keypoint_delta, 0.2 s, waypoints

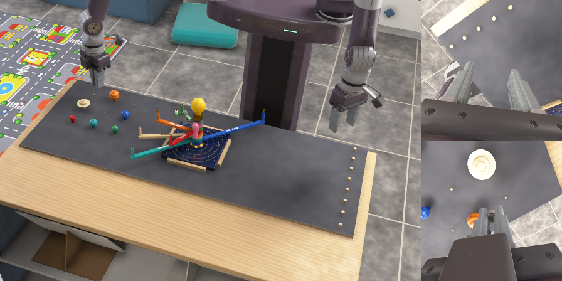R -325 1076 1472, 0 100 0, -73 0 68, 12. L 417 977 1183, 0 100 0, -86 0 -51, 54. Base. Camera 1156, 3 67 75, 100 -5 0

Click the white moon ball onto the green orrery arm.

R540476470493500509510500492 L501500499499500501499501501 B500500500
